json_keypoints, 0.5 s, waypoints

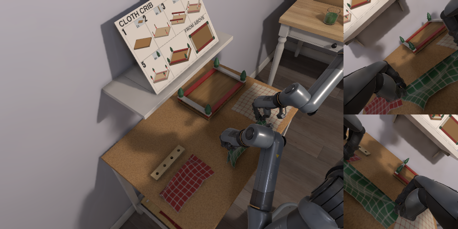R 479 -29 138, 0 0 -100, 98 19 0, 0, tips 17 30 123, 23 47 124, 6 45 124, -14 43 56. L 452 171 138, -1 -1 -100, -99 -12 1, 0, tips 16 -36 124, 24 -52 125, 6 -51 125, -14 -43 56. Base. Camera 106 648 1058, 54 -33 -77, -61 -79 -9
{"right": {"points": [479.0, -29.6, 258.5, 469.6, -31.1, 138.4, 489.2, -27.3, 138.5], "thumb": [17.1, 30.2, 123.5], "index": [23.5, 47.0, 123.7], "middle": [5.6, 45.1, 123.5], "ring": [-13.5, 42.5, 56.5]}, "left": {"points": [453.6, 172.3, 258.5, 442.0, 170.1, 138.6, 461.9, 172.5, 138.3], "thumb": [16.2, -35.8, 124.4], "index": [23.9, -52.0, 125.2], "middle": [5.6, -50.5, 125.3], "ring": [-13.5, -42.7, 56.2]}, "base": [0.0, 0.0, 0.000]}

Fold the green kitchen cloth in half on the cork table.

{"right": {"points": [479.2, -30.2, 258.0, 469.5, -31.9, 138.0, 489.5, -28.0, 138.0], "thumb": [18.1, 44.2, 119.4], "index": [23.4, 41.5, 121.6], "middle": [5.6, 40.7, 121.1], "ring": [-13.4, 42.6, 56.4]}, "left": {"points": [453.7, 173.0, 258.2, 442.2, 170.9, 138.4, 462.0, 173.3, 138.1], "thumb": [18.1, -53.4, 118.4], "index": [22.9, -42.1, 121.3], "middle": [5.6, -42.6, 120.9], "ring": [-13.4, -42.4, 56.4]}}
